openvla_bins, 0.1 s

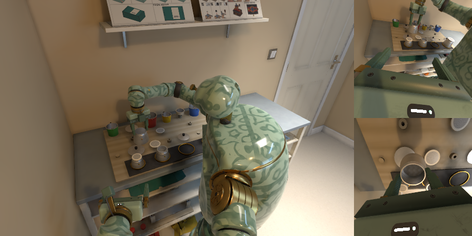R -196 64 1067, -1 85 53, 82 -30 48, 63. L -160 234 655, -7 -24 97, 100 -6 6, 110. Base. Camera 1637, 0 -85 -53

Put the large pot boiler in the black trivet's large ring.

143 129 122 128 130 129 123 128 128 128 128 128 128 255 128 128 128
